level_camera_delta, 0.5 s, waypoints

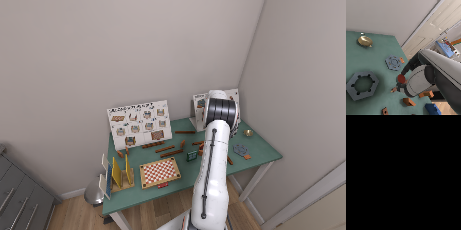R 365 684 667, 0 100 0, 81 0 -58, 17, tips 21 40 176, 22 93 178, 10 64 89, -14 61 79, -31 59 72. Base. Camera 797, 0 61 79, 100 0 0

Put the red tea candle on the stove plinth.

R606534465498513497485t501509498i501491498m500500500r500500500l501500500 B500500500
